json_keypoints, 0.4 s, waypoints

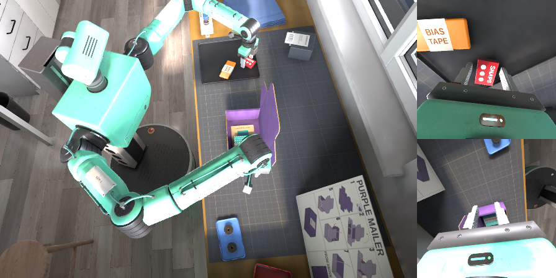R 677 -117 221, -1 0 -100, -96 -28 1, 38. L 492 531 18, -1 0 -100, 31 95 0, 65. Base. Camera 700 -398 1101, -21 37 -90, 94 33 -8
{"right": {"points": [678.3, -117.1, 341.1, 704.7, -108.8, 220.8, 649.0, -124.9, 221.4]}, "left": {"points": [493.3, 530.6, 138.3, 505.6, 571.3, 18.3, 479.1, 490.7, 18.2]}, "base": [0.0, 0.0, 0.000]}

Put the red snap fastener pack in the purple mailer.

{"right": {"points": [678.3, -117.1, 341.1, 704.6, -108.8, 220.8, 648.9, -124.9, 221.5]}, "left": {"points": [493.7, 530.1, 139.1, 504.9, 567.8, 19.0, 480.2, 492.9, 19.1]}, "base": [-0.1, 0.0, 0.000]}
